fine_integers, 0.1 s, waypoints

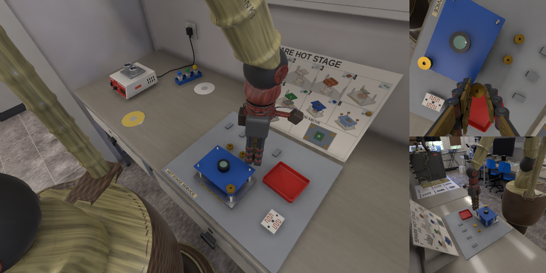R 335 372 136, 0 0 -100, 2 100 0, 23. Base. Camera 335 0 615, -25 64 -73, 96 25 -10
33483,37172,13599,-301,-31401,-16,2261,0,0,0

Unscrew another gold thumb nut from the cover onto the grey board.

34659,40581,12599,-7819,-30404,10,1974,43,-40,-1
